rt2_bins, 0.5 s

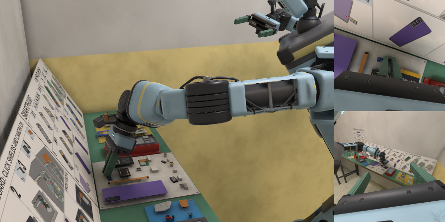R 322 -291 361, 54 84 -7, 79 -48 37, 110. L 665 320 16, 35 27 -90, 60 -80 -1, 8. Base. Camera 195 1258 501, 28 -92 -29, -96 -28 -4

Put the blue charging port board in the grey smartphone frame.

0 128 128 128 128 128 128 0 124 111 157 127 128 125 237 128 128 128
